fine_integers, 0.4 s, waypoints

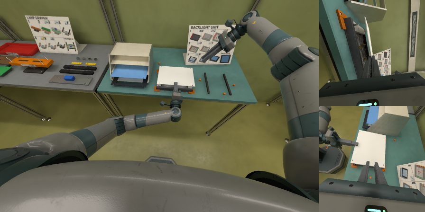R 803 -228 208, 0 59 -81, 100 0 0, 20. L 684 -58 71, 100 0 -6, 6 0 100, 2. Base. Head 6 57. Camera 127 5 638, 53 5 -84, 10 -100 0
80275,-22823,20777,-18602,-18619,-6050,1972,68377,-5765,7092,12528,12490,11869,185,0,0,0,994,9990

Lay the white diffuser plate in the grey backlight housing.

80246,-22792,20839,-18601,-18633,-6047,1972,68655,-5623,6708,12521,12473,11859,40,2,-1,0,965,9969
